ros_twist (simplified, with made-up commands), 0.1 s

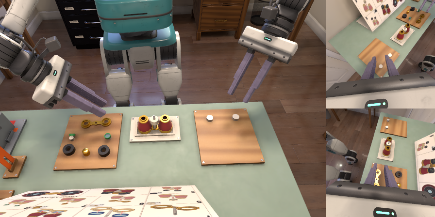R 467 -121 89, 2 61 -79, 100 -3 0, 27. L 496 265 117, 41 -46 -79, -74 -67 0, 34. Base. Camera 890 24 559, -64 5 -76, 11 99 -3

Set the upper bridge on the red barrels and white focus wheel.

right_twist: {linear: {x: -0.023, y: -0.103, z: -0.064}, angular: {x: 0.00, y: 0.00, z: 0.00}}
right_gripper: {position: 0.027}
left_twist: {linear: {x: 0.000, y: 0.000, z: 0.000}, angular: {x: 0.00, y: 0.00, z: 0.00}}
left_gripper: {position: 0.034}
cmd_vel: {linear: {x: 0.000, y: 0.000}, angular: {z: 0.00}}
